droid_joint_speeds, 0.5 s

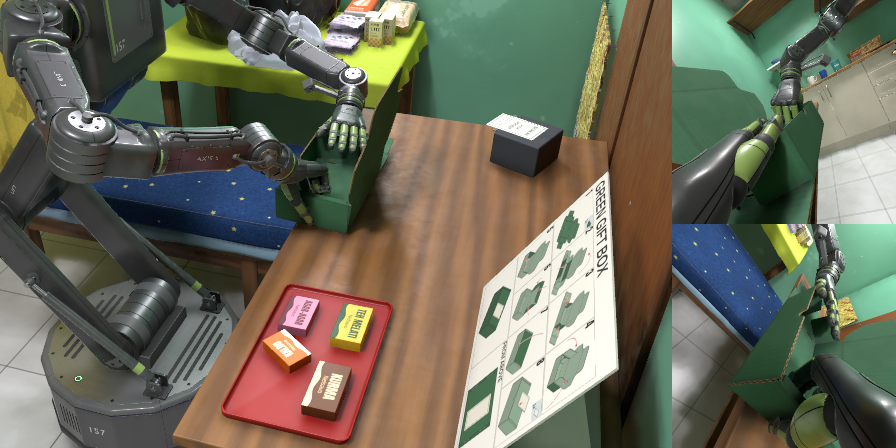R joints 73 47 -94 96 87 -34 -47, 517 -128 830, 35 -2 -94, 9 100 1, 4, tips 14 30 125, 22 48 121, 6 49 121, -11 48 62, -22 42 51. L joints 40 37 -53 73 128 -55 -78, 496 84 823, -2 -60 -80, -26 78 -57, 29, tips 54 -105 74, 27 -144 97, 5 -154 102, -18 -145 97, -40 -122 86. Torso joints 407. Base. Camera 872 -1246 1615, -22 79 -57, 96 28 2

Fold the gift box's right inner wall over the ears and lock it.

[0.04, -0.02, -0.04, 0.02, -0.18, -0.04, 0.23, 0.92, -0.012, -0.098, 0.048, 0.003, 0.019, 0.007, 0.003, 0.017, 0.007, 0.000, 0.005, 0.002, 0.000, 0.000, 0.000, 0.00, 0.00, 0.00, 0.00, 0.00, 0.00, 0.00, 0.69, 0.000, 0.002, 0.003, 0.000, 0.000, 0.000, 0.000, 0.000, 0.000, 0.000, 0.000, 0.000, 0.002, 0.000, 0.003, 0.000, 0.000, 0.000, 0.000]
